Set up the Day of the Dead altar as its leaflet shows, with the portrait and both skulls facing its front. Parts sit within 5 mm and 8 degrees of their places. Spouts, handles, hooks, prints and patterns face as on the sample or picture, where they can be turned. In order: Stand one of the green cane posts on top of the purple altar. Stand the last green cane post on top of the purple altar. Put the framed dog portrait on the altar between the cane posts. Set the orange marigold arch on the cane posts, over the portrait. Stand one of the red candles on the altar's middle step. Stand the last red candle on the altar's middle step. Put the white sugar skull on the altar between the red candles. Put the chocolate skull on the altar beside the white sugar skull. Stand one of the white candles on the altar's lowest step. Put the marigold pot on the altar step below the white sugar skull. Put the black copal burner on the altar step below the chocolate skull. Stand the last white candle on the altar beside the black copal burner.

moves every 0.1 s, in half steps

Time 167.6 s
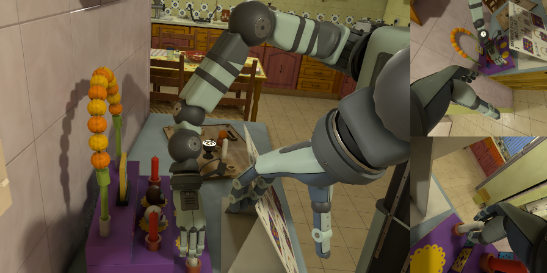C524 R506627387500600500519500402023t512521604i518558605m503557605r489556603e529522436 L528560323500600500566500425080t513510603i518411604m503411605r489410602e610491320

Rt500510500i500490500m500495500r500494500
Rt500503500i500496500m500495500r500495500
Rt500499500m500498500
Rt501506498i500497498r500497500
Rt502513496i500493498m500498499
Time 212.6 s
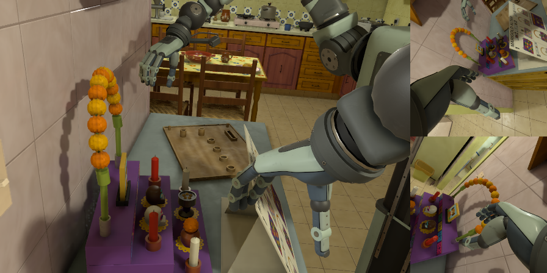C524 R480562455487597478443475422057t512505604i517574605m503574605r489575602e549480486 L528560324500600500566500425080t513510603i518411604m503411605r489410602e610491320

R477446443492536509500
R477448443492534509500
R477450443492534509500
R477450443494536511500
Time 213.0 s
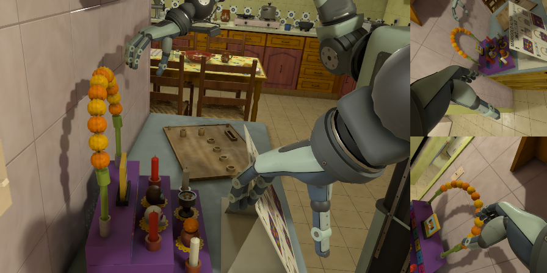C524 R474551442475594479426467442057t512505604i517574605m503574605r489575602e557473474 L528560324500600500566500425080t513510603i518411604m503411605r489410602e610491320

R477454445494536511500
R477456443494534509500
R477458443494534509500
R475464445496536512500
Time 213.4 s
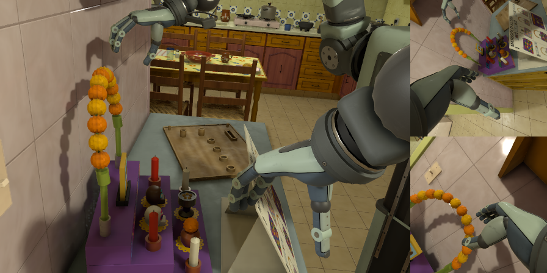C524 R467541430463591484416459465057t512505604i517574605m503574605r489575602e564470457 L528560324500600500566500425080t513510603i518411604m503411605r489410602e610491320

R475470445498536512500
R477482445498534510500
R480494452496532510500e497524443
R485512467497522508500e482518475
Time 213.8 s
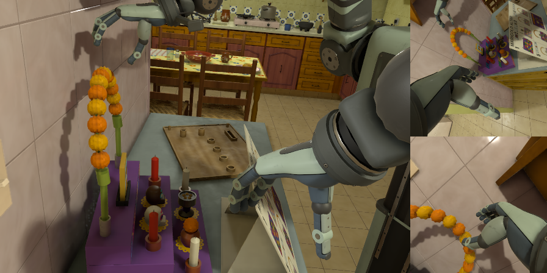C524 R462539418453588493413453486057t512505604i517574605m503574605r489575602e568473440 L528560323500600500566500425080t513510603i518411604m503411605r489410602e610491320

R492522487499512504500e475514492
R498516500e482510497
R501506504e490506498
Re494504499
